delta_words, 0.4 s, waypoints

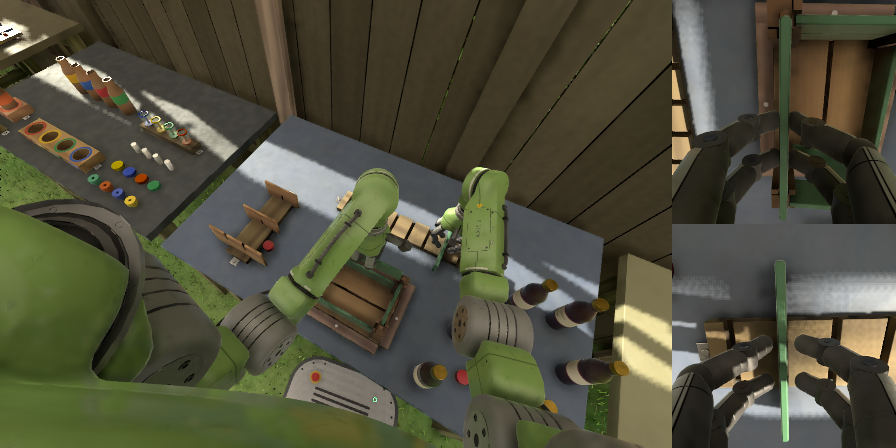R 323 744 390, 0 100 -1, -87 0 50, 17, tips 19 -16 147, 18 17 147, -18 17 146, -18 -17 146. L 82 662 306, 4 100 -2, -51 0 -86, 2, tips 19 8 146, 18 -9 147, -18 -8 146, -18 9 146. Base. Camera 799, 0 85 52, 100 0 0

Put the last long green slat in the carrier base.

R right 5 down 16 away 7 tipaway 0 close 13t500507500i500493500m500493500r500507501 L down 33 near 1 tipaway 1 tipleft 2 close 2t500476487i500533480m500532480r500469481 B500500500
